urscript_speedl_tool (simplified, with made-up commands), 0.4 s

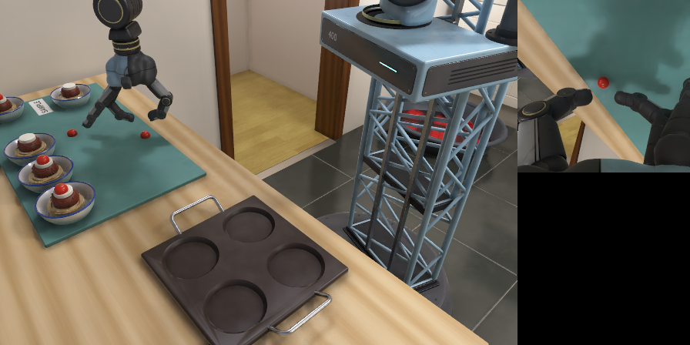R -301 506 930, 1 100 -1, -100 1 -8, 33, tips 0 -30 157, 30 125 157, 0 27 160, -30 124 157. Base. Camera 552, 0 59 81, 100 1 0

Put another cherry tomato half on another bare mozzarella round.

speedl(in_tool([-0.003, 0.000, 0.038, 0.00, 0.00, 0.00]), a=5)
rq_move(200)
set_thumb([0.000, 0.000, 0.000])
set_index([0.000, 0.000, 0.000])
set_middle([0.000, 0.000, 0.000])
set_ring([0.000, 0.000, 0.000])
set_base([0.000, 0.000, 0.000])
